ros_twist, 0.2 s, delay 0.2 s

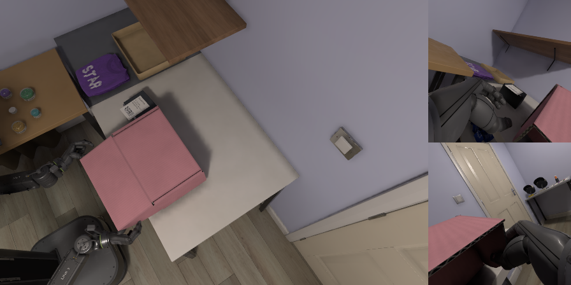R 494 -162 57, 93 29 -23, 33 -93 15, 0, tips 14 29 104, 18 41 105, 5 39 104, -8 36 47, -18 35 43. L 470 215 91, 91 -32 -26, -36 -92 -13, 23, tips 12 -16 105, 19 -52 105, 5 -52 105, -8 -34 50, -18 -34 45. Base. Camera 655 -451 1169, 23 34 -91, 84 -55 0

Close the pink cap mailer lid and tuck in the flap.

right_twist: {linear: {x: 0.002, y: 0.000, z: -0.001}, angular: {x: 0.00, y: 0.00, z: 0.00}}
right_gripper: {position: 0.000}
right_thumb: {thumb_x: -0.003, thumb_y: -0.005, thumb_z: 0.006}
right_index: {index_x: 0.000, index_y: 0.000, index_z: 0.000}
right_middle: {middle_x: 0.000, middle_y: 0.000, middle_z: 0.000}
right_ring: {ring_x: 0.000, ring_y: 0.000, ring_z: 0.000}
right_little: {little_x: 0.000, little_y: 0.000, little_z: 0.000}
left_twist: {linear: {x: 0.149, y: -0.109, z: 0.149}, angular: {x: 0.25, y: 0.23, z: -0.26}}
left_gripper: {position: 0.015}
left_thumb: {thumb_x: -0.002, thumb_y: -0.003, thumb_z: 0.007}
left_index: {index_x: 0.000, index_y: 0.000, index_z: 0.000}
left_middle: {middle_x: 0.000, middle_y: 0.000, middle_z: 0.000}
left_ring: {ring_x: 0.000, ring_y: 0.000, ring_z: 0.000}
left_little: {little_x: 0.000, little_y: 0.000, little_z: 0.000}
cmd_vel: {linear: {x: 0.000, y: 0.000}, angular: {z: 0.00}}
